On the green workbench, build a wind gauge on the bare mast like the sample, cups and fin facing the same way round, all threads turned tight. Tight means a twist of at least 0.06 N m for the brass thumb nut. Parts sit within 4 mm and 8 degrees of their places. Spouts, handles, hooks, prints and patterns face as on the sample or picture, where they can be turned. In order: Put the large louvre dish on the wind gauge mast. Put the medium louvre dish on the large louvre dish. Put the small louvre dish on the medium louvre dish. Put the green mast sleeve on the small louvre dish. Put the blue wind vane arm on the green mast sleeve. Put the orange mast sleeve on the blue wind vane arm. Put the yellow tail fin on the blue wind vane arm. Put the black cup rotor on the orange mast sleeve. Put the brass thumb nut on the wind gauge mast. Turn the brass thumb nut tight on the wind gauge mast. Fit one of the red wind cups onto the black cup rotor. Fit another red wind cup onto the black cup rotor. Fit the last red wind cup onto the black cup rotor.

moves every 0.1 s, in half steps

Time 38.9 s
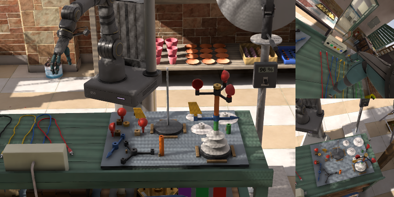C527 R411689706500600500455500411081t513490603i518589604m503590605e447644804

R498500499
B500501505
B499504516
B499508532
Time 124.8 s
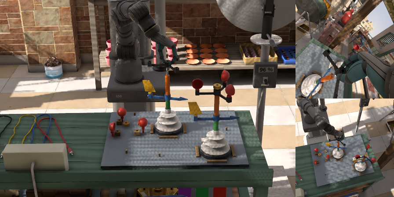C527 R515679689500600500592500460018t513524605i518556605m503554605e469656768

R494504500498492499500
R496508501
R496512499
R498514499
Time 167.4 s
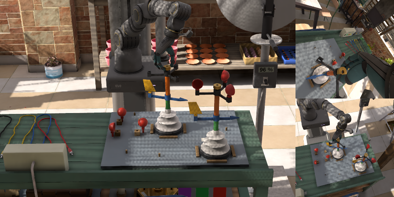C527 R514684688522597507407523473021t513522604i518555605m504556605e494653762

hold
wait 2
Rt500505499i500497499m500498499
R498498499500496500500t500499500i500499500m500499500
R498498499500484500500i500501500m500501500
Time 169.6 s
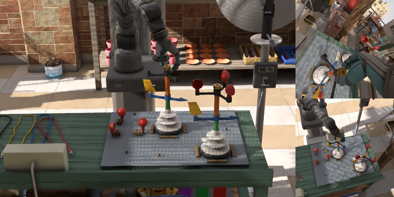C527 R515684689479597509590523463034t512516605i518562605m503562605e473645765

R495500503501398498500
R497500503500434500500
R497500501500466500500
hold
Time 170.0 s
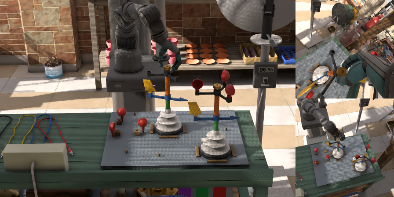C527 R515684689478597501597522498034t512516605i518562605m503562605e474653757

R497500501500496500500
hold
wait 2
R498498499500502500500t500505500i500495500m500495500
R498498499500504500500
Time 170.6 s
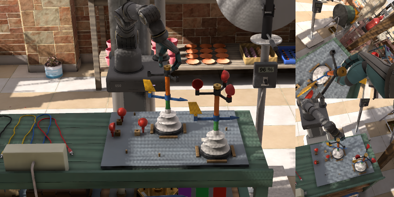C527 R515684689478597500597522499032t512517605i518561605m503562605e474653757

R498498499500508500500t500505500i500495500m500495500
R498500499500518500500t500505500i500495500m500494500
R498500499500538500500t501500500i501500500m500494500
R499500497500564500500t500502499i500498499m500499499
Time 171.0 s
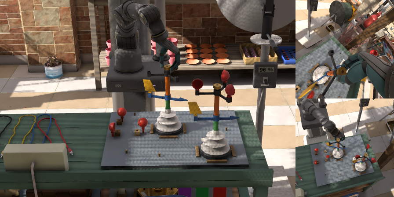C527 R515684689478597502597522490024t512520605i518557606m503556606e474651759

R499500497500594500500t501506499i500496499m500499499
R497500497500620500500t501511497i499493498m500498498
R497498497500632500500t501512497
R497498497498634499500i500493498m500496498
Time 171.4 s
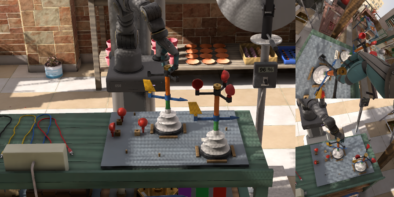C527 R515684689482597515575523438022t512522604i518556605m503556605e473643768

R495498496498630499500m500496499
R495498496498626499500
R495498496498624499500
R495498496500626500500
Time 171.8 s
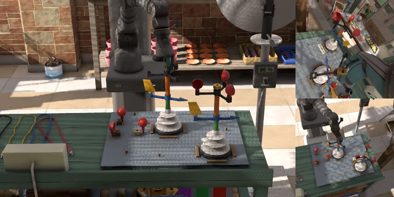C527 R515684688497597523516523404022t512522604i518556605m503556605e478639774

R494498498499630502500
R494498498499636502500
R494498500499640502500
R494498500497640501500
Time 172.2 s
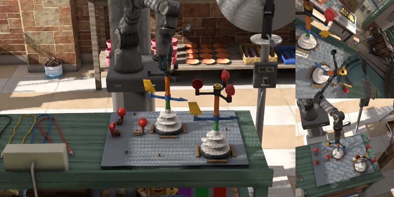C527 R515684688513597520446523419022t512522604i518556605m503556605e486642771

R493498502497626501500
R495498503499604502500
R496498501500568500500
hold
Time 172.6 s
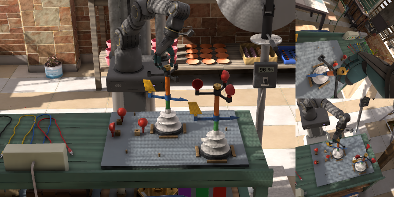C527 R514684688521597508409522465022t512522604i518556605m503556605e493651764

hold
Rt503511498
hold
R498498499500500500500
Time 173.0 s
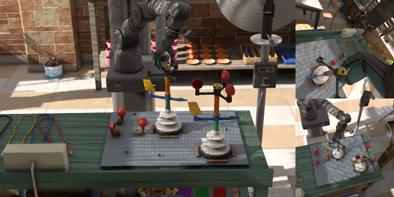C527 R514684688521597507407522470022t512522604i518556605m503556605e493653763

Rt501505499i499496499m500498499
R498498499500498500500t499500500i500499500m500500501
R498498499500490500500t500499500i500501500m500501500
R498500499500476500500t500498500i500502500m500502500
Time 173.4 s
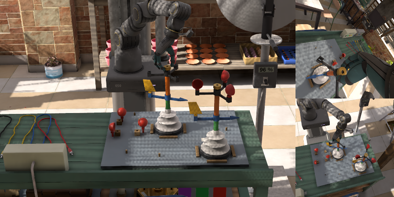C527 R514684688521597508408522468025t512520605i518557605m503557606e493652763

R499500497500450500500t500498500i500502500m500502500
R501500498501420498500t500497500i500503500m500503500e461450538
R503498499501394498500m500503500
R502498501500376500500i500502500m500503500
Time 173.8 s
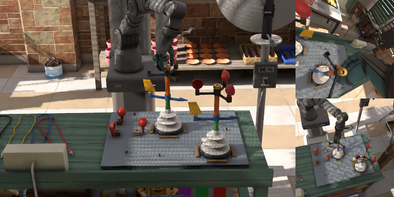C527 R515684688516597517431523431030t512518605i518560605m503560606e488646768

R502498501498370499500t501499500
R504498501498372499500i500501500
R504498501500376500500m501501500
R502498501500380500500
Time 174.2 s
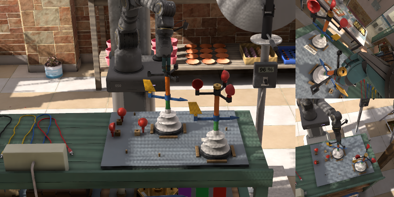C527 R515684688501597523493523403032t512517605i518561605m503562606e481640774

R502498501500382500500
R499498502500384500500
R499498502499384497500
R499498504499380497500
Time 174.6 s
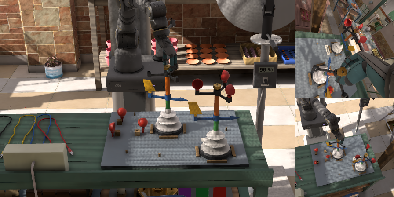C527 R515684689487597519553523419032t512517605i518562605m504562606e475640772

R499500504501376498500
R499500504500370500500
R499500504500376500500
R497500503501388498500
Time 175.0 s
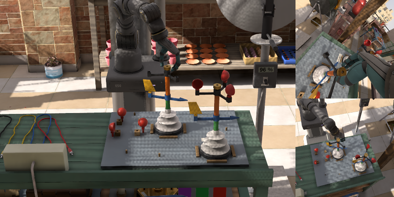C527 R515684689478597507593523472032t512517605i518562605m504562606e473647763

R497500503501416498500
hold
R497500501500478500500
hold
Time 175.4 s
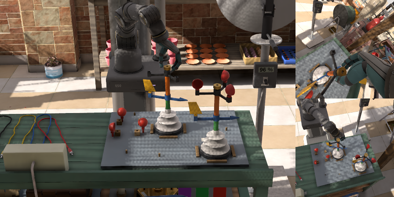C527 R515684689478597500597522500032t512517605i518562605m504562606e475653757

hold
hold
R498498499500502500500t500503500i500497500m500496500
R498498499500504500500t500506500i500495500m500494500
R498498499500508500500m500494500
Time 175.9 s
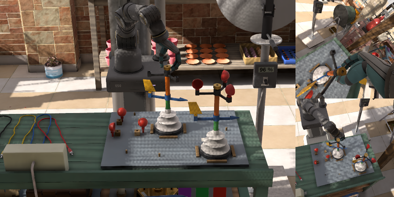C527 R515684689477597500597523500027t513519605i518559605m504559606e475654757

R498500499500518500500t500505500i500495500m500494500
R498500499500538500500t500499500i500495500
R498500499500562500500t500502499i500499500m500498499
R497500497500592500500t501507498i499498499m500498498
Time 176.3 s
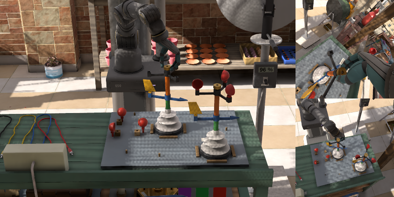C527 R515684689478597504596523483023t512520605i518556606m504556606e473650760

R496500494500616500500t501512497i499496498m500497498
R496498494498630499500t501513497i499494498m500496498
R497498495498632499500m500495499
R495498496498628499500t501511498
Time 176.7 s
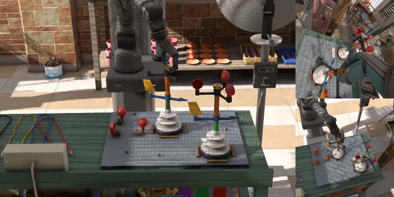C527 R515684689485597518564523427021t513522604i518556605m504556605e474641770

R495498496498624499500
R495498496500622500500
R493498496500624500500
R492498498500628500500
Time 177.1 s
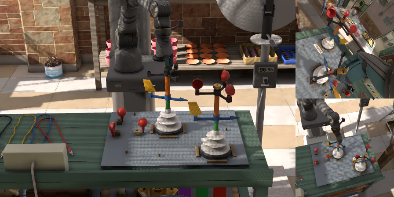C527 R515684688499597524503524403021t513522605i518556605m503556606e479639774

R492498498497632501500
R492498499497638501500
R493498502497638501500
R493498502498626499500t499511497
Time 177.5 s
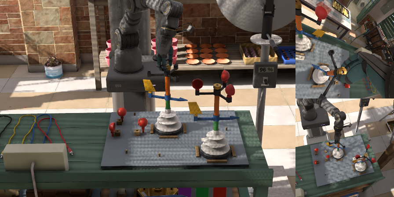C527 R515684688515597517436523427021t513522605i518556605m503556606e487643770

R495500503500606500500
R495500503500570500500
hold
R497498501500514500500
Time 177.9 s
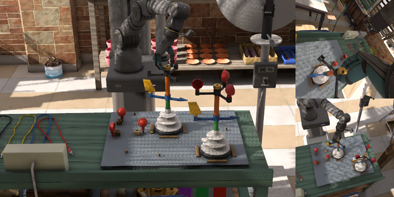C527 R514684688521597508409523464021t513522605i517556605m503556606e493651764

hold
hold
R497498501500500500500
Rt500505499i500497499m500497499
R497498501500498500500t500499500i500499500m500499500
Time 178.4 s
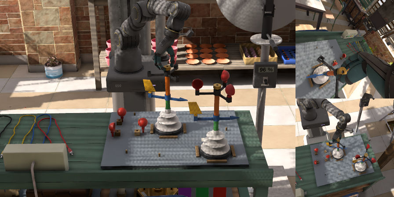C527 R514684688521597508409523466022t513522605i518556605m503556606e493651764

R498498499500488500500i500501500m500501500
R498498499500472500500t500499500i500502500m500502500
R501500498500444500500t500498500i500502500m500503500e471466524
R501498498500412500500t500497500i500503500m500503500
